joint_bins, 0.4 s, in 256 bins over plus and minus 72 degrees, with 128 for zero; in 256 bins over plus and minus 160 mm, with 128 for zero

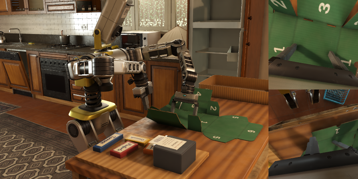R joints 102 25 -102 125 -93 71 -80, 321 -19 934, 11 14 -98, -1 99 14, 0. L joints 103 33 -123 93 -61 48 -46, 470 89 878, 0 -38 -93, -100 1 0, 110. Torso joints 387. Base. Camera 1086 -1204 1405, -56 79 -26, 82 57 -3

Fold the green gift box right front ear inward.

125 126 133 99 148 135 99 0 128 129 128 128 128 128 128 255 128 128 128 128
